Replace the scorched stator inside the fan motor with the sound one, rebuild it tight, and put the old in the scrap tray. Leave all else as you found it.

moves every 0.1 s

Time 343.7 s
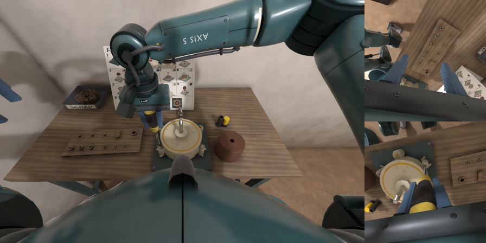C550 R478578311503600498402503482029e552510310 L402551302500600501467499594062e366530246 E500550

R499500500500440500500e498509503
R499500500499440500500
R499499499499440500500
R500500499499440501500
R500500499500440501500
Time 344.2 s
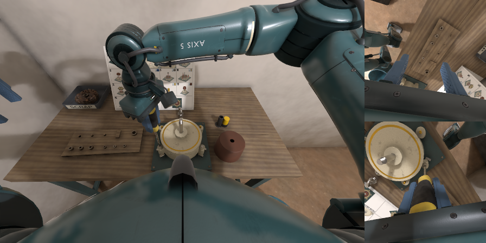C550 R478578311505600500469501405029e551516311 L402551302500600501467499594062e366530246 E500550

R500500499500440500500
R500500499500440500500
R500500498499440500500
R501500499499440500500e502505501
R500500499499440500500
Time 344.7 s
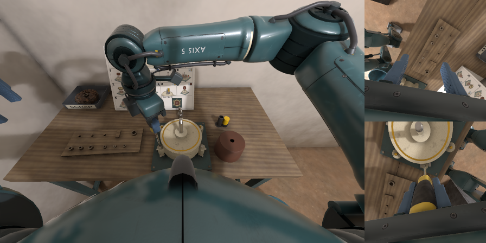C550 R478577310505600502569498428029e552520312 L402551302500600501467499594062e366530246 E500550

R500499499499440500500
R501499499499440500500
R502500500499440500500
R501500500499440501500
R501500500500440501500
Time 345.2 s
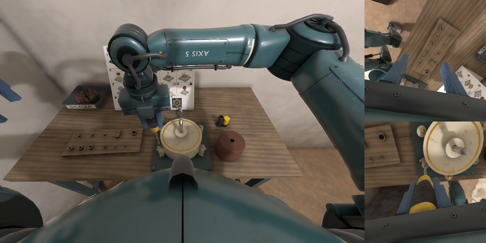C550 R478577310503600503596497528029e553524313 L402551302500600501467499594062e366530246 E500550

R501500500500444500500
R500502500500464500500
R500504500500486500500
R500505500
R500504500500504500500
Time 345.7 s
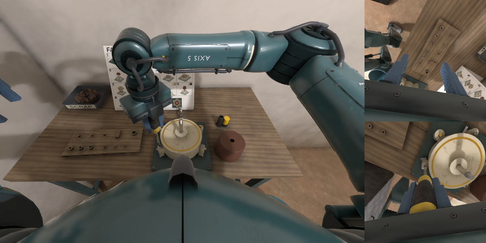C550 R479579310502600503576497565029e554526314 L402551302500600501467499594062e366530246 E500550

R499503500500524500500
R499502500500546500500e497493499
R499502500500558500500
R499502500500560500500
R499503500501561500500
